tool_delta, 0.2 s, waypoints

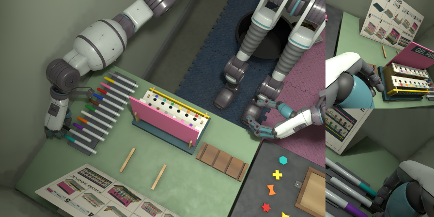R -384 1124 373, -7 100 2, -47 -1 -88, 14, tips 21 40 153, 30 75 155, 5 75 155. L 308 983 378, -65 47 60, 51 -31 80, 40, tips 21 -28 153, 30 -88 155, 6 -88 154. Camera 1147, -1 93 37, 100 1 0

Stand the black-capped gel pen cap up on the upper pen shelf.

R499500500500500501492t500504500i500495500m500494499 L500500501500500500501t500501500i500500500m500500500
